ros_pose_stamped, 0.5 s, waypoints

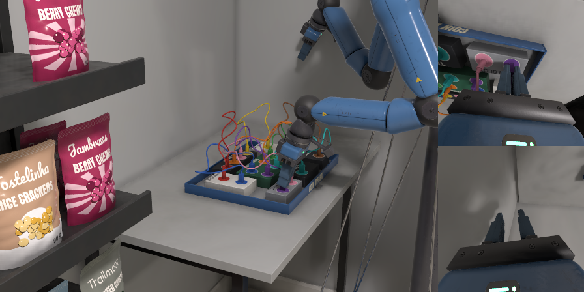R 460 -424 1112, 46 -25 -85, -3 96 -29, 32. L 274 205 868, 28 0 -96, -1 100 0, 9. Base. Camera -260 1555 1468, 45 -83 -33, -88 -48 -1
right_pose: {position: {x: 0.4605, y: -0.4241, z: 1.1116}, orientation: {x: -0.048, y: 0.961, z: -0.139, w: 0.232}}
right_gripper: {position: 0.0316}
left_pose: {position: {x: 0.2743, y: 0.2051, z: 0.8677}, orientation: {x: -0.002, y: 0.990, z: 0.002, w: 0.139}}
left_gripper: {position: 0.0088}
base: {forward: 0.0000, left: 0.0000, turn_left: 0.000}

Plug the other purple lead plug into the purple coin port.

right_pose: {position: {x: 0.4608, y: -0.4243, z: 1.1116}, orientation: {x: -0.048, y: 0.961, z: -0.139, w: 0.232}}
left_pose: {position: {x: 0.2742, y: 0.2047, z: 0.8680}, orientation: {x: -0.002, y: 0.991, z: 0.001, w: 0.136}}
left_gripper: {position: 0.0000}
base: {forward: -0.0001, left: 0.0002, turn_left: 0.000}
